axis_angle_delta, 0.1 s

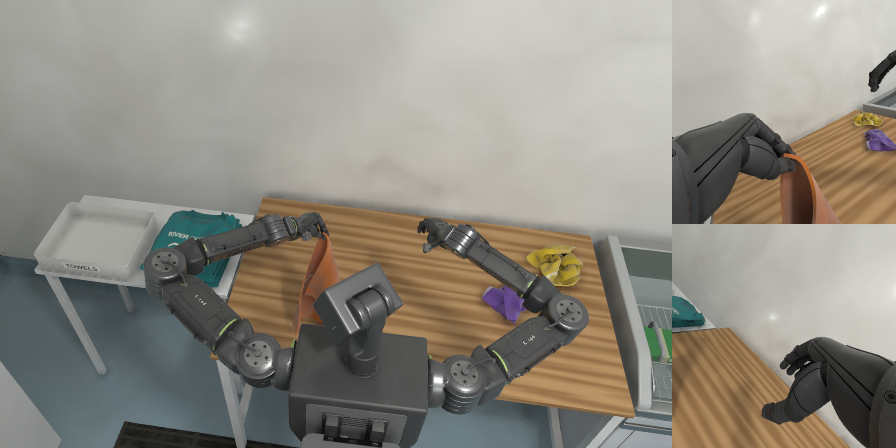R 573 -173 489, 21 23 -95, 93 24 26, 49, tips 13 8 105, 18 70 105, 3 70 105, -11 70 102, -23 72 92. L 556 110 487, 13 -53 -84, -95 18 -26, 0, tips 12 -34 105, 19 -42 106, 4 -43 106, -11 -38 102, -24 -40 92. Base. Camera -517 -1 1651, 69 5 -72, 11 -99 3

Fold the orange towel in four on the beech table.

right position: 0.0 0.0 0.0; rotation: -0.64 0.70 0.33 0.1; gripper: 4.9; thumb: 0.0 0.0 0.0; index: 0.0 0.0 0.0; middle: 0.0 0.0 0.0; ring: 0.0 0.0 0.0; little: 0.0 -0.1 0.0
left position: 0.0 0.0 0.0; rotation: 0.46 0.81 -0.37 0.1; thumb: 0.5 -3.3 -1.9; index: -0.4 2.0 -1.0; middle: 0.0 1.0 -0.6; ring: 0.0 -0.1 0.0; little: 0.0 -0.1 0.0
base: 0.0 0.0 0.0
